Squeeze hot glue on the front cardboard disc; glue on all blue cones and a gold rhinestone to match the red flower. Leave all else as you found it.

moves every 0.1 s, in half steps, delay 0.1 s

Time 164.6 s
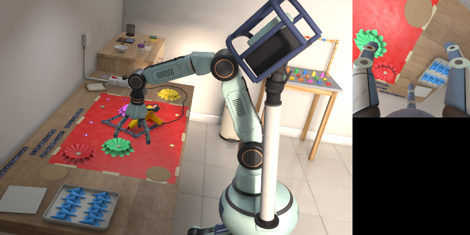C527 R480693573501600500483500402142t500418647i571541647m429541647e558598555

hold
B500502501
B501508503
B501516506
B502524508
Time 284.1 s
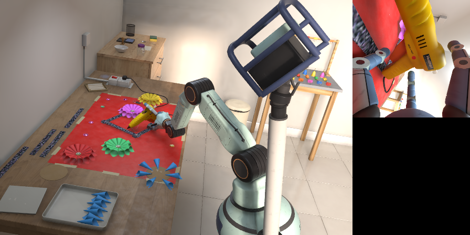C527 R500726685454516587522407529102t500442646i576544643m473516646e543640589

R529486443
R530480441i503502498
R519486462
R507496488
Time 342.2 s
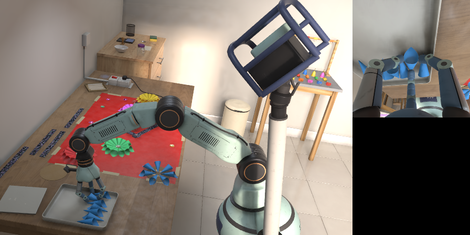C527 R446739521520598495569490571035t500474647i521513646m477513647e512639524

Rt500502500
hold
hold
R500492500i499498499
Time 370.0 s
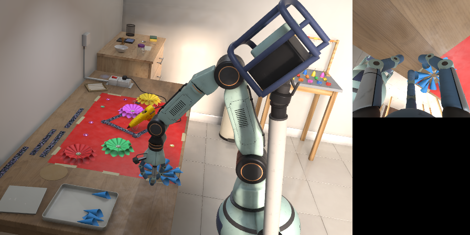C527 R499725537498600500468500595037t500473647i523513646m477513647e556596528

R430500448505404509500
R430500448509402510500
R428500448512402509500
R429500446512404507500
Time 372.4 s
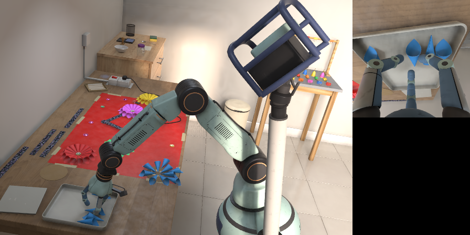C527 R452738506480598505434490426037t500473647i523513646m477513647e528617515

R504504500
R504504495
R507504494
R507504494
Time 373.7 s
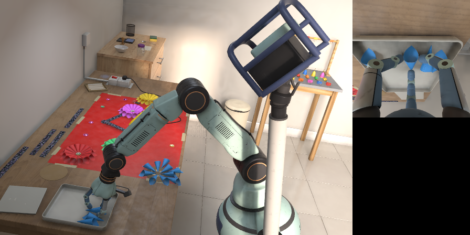C527 R455739504479598502444490418037t500473647i523513646m477513647e528616515

R500500500
hold
Rt500502501i498499501
Rt500502500i496498499
Rt500502500
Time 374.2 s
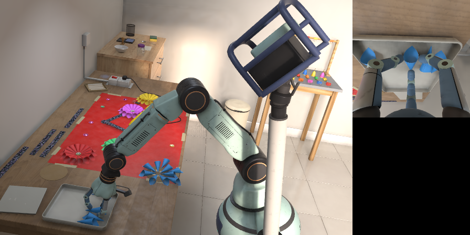C527 R455739504479598502445490417037t500474647i522513647m477513647e528616516

Rt500503500i496498499
Ri497498499
Ri497498499
Rt500503500
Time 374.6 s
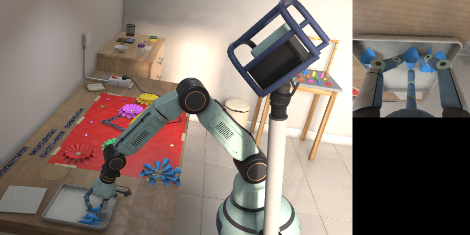C527 R455739504479598502445490417033t500476648i519512646m477513647e528616516

hold
hold
Ri498497499
hold
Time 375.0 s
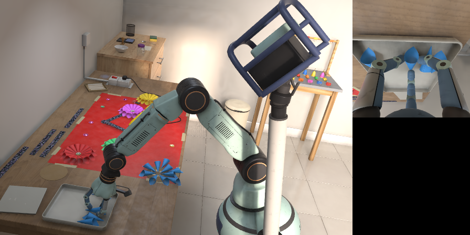C527 R455739504479598502445490417033t500476648i519512646m477513647e528616516

hold
R500492500
R500480500
R500464500
R503452508499506497500
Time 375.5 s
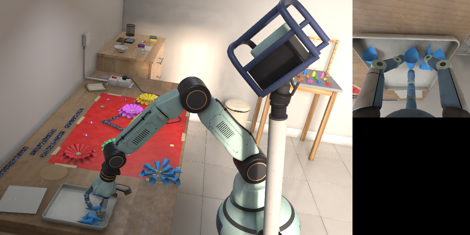C527 R455735504479598502445489417033t500476648i519512646m477513647e531614516

R513450531493530495500
R524454559488556493500
R534472582487578490500
R537488592485590488500
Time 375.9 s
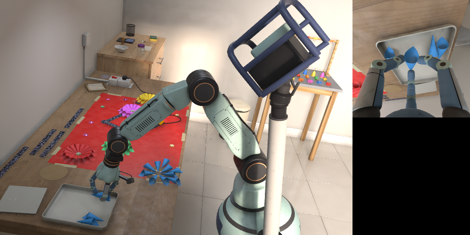C527 R460726516484599501417488446033t500476648i519512646m477513647e537608521

R535496589488594487500
R535498585491598486500
R535500581493598486500
R533502580494598487500
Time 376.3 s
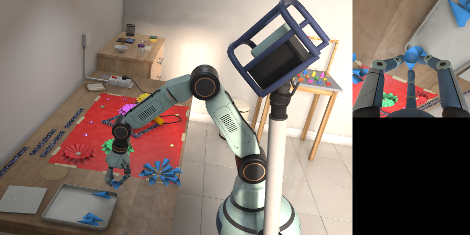C527 R468725535495600500402495517033t500476648i519512646m477513647e539607528

R532502577498596488500
R530500576501598487500
R530500576503596486500
R533500580505598487500
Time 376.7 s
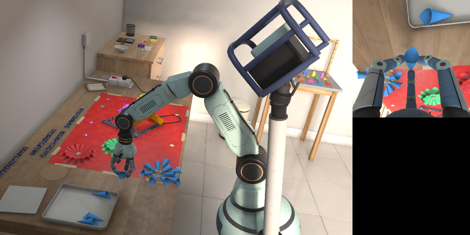C527 R475725551505600500439503579033t500476648i519512646m477513647e538608534

R534500582508598486500
R536502583510596487500
R536510588514596486500
R536520588514594486500
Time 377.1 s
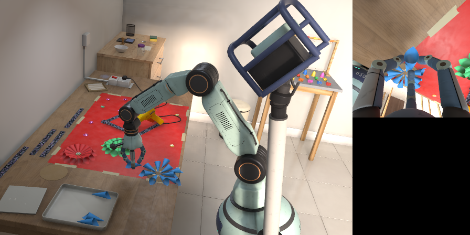C527 R484726570515599499509499600033t500476648i519512646m477513647e537611542

R524538563513576490500
R515554538512558492500
R506544513509532495500
R501524503505512498500
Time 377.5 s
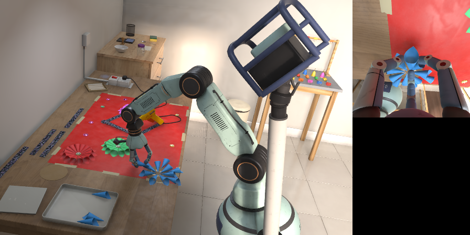C527 R488735580522598499550490586033t500476648i519512646m477513647e532617548

R500508500502502501500
hold
R500500500500500500500
hold
R501502498
R503508499
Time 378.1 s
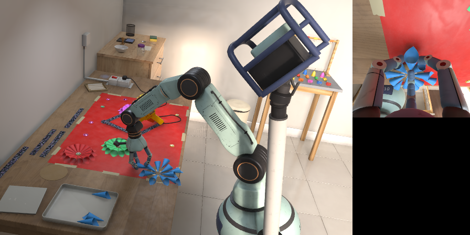C527 R488736580522598499551489585033t500476648i519512646m477513647e532618548

R505514498
R503514499
R501514498
hold
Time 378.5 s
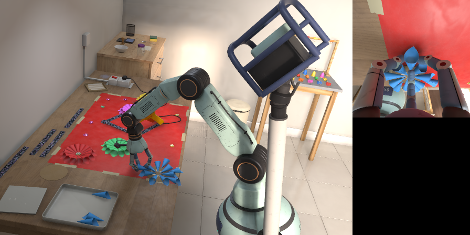C527 R489739579522598499551489585033t500476648i519512646m477513647e531619549

R500504500500502500500
hold
hold
hold
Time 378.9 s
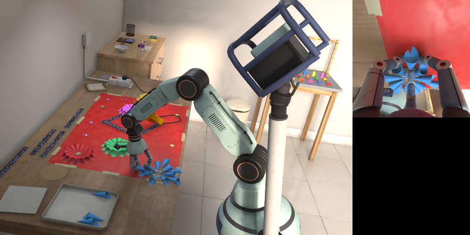C527 R489740579522598499552489585033t500476648i519512646m477513647e531619549

hold
hold
hold
hold
hold
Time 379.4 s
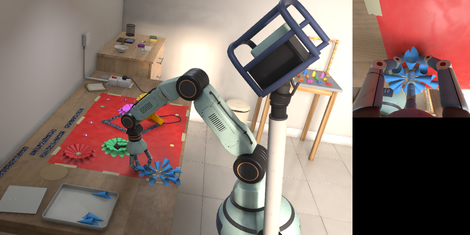C527 R489740579522598499552489585033t500476648i519512646m477513647e531619549

hold
hold
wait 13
Rt500501500i499499500
Rt500499500i501500500m499500500
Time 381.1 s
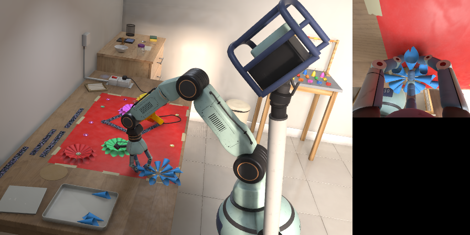C527 R489740579522598499552489585033t500476648i519512646m477513647e531619549

R500498500t500497500i503501500m497502500
R500490500t500496500i504502500
R500482500m501500500
R500468500t500497499i501500500
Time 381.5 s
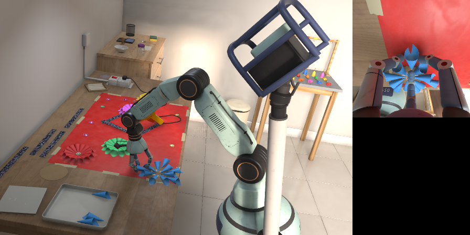C527 R489738579522598499552489585039t500473648i522514646m474515647e532618549

R500452496t500499499i500500501
R491448475t500500499i500500501
R479452449t500501499i501500501
R467468416500502500500i501500500
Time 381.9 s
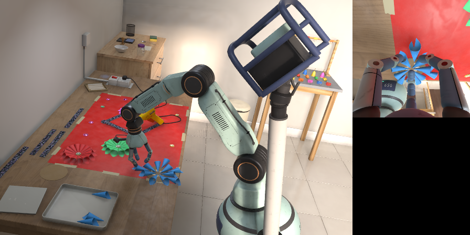C527 R486727574521598499552489585038t500472647i523514647m477514647e535613544

R456482390499504502500
R451494375499504502500
R447498367498504499500
R447500367498506499500
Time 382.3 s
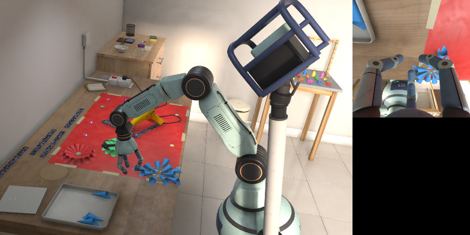C527 R476725547521598499554489583038t500472647i523514647m477514647e532613534

R447500367
R446500365499504502500
R447502367497506501500
R449504370497506501500
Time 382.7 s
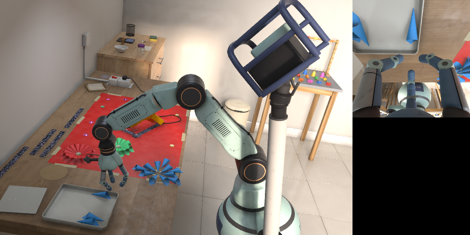C527 R464725518521598498557489581038t500472647i523514647m477514647e526619522

R452508378
R460522400499502502500
R471536432
R484532465498502499500
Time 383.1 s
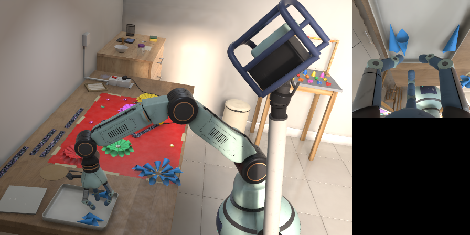C527 R455730496520598498559489580038t500472647i523514647m477514647e519628512

R496520490
R500510500
R501504503499500502500
hold
